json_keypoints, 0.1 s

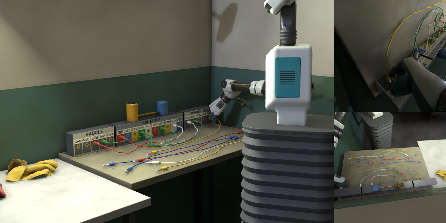R 446 -722 871, 52 -60 -61, 38 80 -47, 0, tips 14 39 123, 16 61 126, 7 45 63, -10 43 56, -22 42 51. Base. Camera -95 1880 1442, 29 -94 -20, -95 -30 -1
{"arm": {"points": [384.4, -649.8, 944.4, 442.4, -730.0, 875.9, 450.0, -714.1, 866.6], "thumb": [14.5, 38.7, 123.1], "index": [15.7, 61.1, 126.0], "middle": [6.6, 45.2, 63.0], "ring": [-9.8, 43.1, 56.3], "little": [-22.1, 41.7, 50.8]}, "base": [0.0, 0.0, 0.000]}

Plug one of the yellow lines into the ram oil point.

{"arm": {"points": [385.9, -649.3, 944.4, 444.0, -729.8, 876.2, 451.9, -713.3, 866.5], "thumb": [15.5, 37.7, 122.1], "index": [15.7, 66.1, 126.0], "middle": [6.5, 45.3, 63.0], "ring": [-9.9, 42.5, 57.1], "little": [-21.5, 41.7, 51.5]}}
